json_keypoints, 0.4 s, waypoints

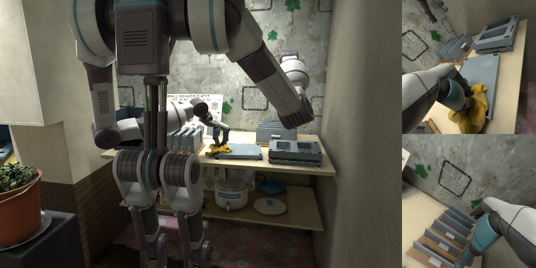R 761 -401 1019, 0 0 -100, 100 0 0, 119, tips 21 -14 152, 30 130 154, 6 130 155. L 496 -104 800, 0 -2 -100, -74 67 -1, 0, tips 21 -47 153, 31 -64 155, 6 -62 153. Base. Camera -856 -376 1253, 93 26 -27, 26 -96 -3
{"right": {"points": [761.0, -401.5, 1139.0, 691.4, -401.4, 1019.0, 830.4, -401.4, 1018.9], "thumb": [21.3, -13.6, 151.9], "index": [29.9, 129.6, 153.6], "middle": [5.7, 130.3, 154.5]}, "left": {"points": [495.2, -101.6, 920.1, 488.2, -97.1, 800.0, 503.1, -110.5, 800.3], "thumb": [21.3, -47.3, 153.4], "index": [31.4, -64.3, 155.1], "middle": [6.5, -62.2, 152.8]}, "base": [0.0, 0.0, 0.000]}

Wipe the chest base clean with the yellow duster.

{"right": {"points": [761.0, -402.2, 1138.6, 691.4, -402.1, 1018.7, 830.4, -402.1, 1018.6], "thumb": [21.2, -13.5, 151.9], "index": [30.0, 129.5, 153.6], "middle": [5.7, 130.2, 154.5]}, "left": {"points": [470.6, -137.6, 917.0, 462.6, -132.2, 797.0, 477.6, -145.5, 797.1], "thumb": [25.9, -84.3, 135.9], "index": [27.9, -39.2, 142.9], "middle": [7.0, -53.8, 147.8]}, "base": [-0.3, -0.4, 0.000]}
